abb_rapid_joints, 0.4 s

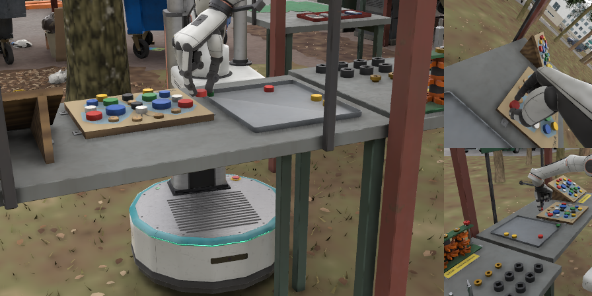R joints 6 25 84 -58 71 62, 706 -180 84, 0 1 -100, 31 -95 -1, 13, tips 21 42 177, 22 88 179, 9 64 89, -15 61 80, -31 59 72. Torso joints 397. Camera 2175 -516 483, -90 24 -35, 26 97 -1
MoveAbsJ [6.1,25.0,83.8,-58.1,71.1,62.2], vmax, fine, tool0;
g_MoveTo 12.9;
Set_thumb [21.4,42.2,176.7];
Set_index [21.8,88.5,178.5];
Set_middle [8.9,64.5,88.6];
Set_ring [-14.7,60.8,79.9];
Set_little [-31.1,59.1,72.5];
Set_torso [397.0];

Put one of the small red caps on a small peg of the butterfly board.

MoveAbsJ [13.8,29.1,78.7,-55.7,66.2,56.9], vmax, fine, tool0;
g_MoveTo 0.0;
Set_thumb [21.6,51.2,175.0];
Set_index [22.9,80.1,176.3];
Set_middle [9.2,63.8,89.2];
Set_ring [-14.9,61.0,79.8];
Set_little [-30.4,58.9,73.0];
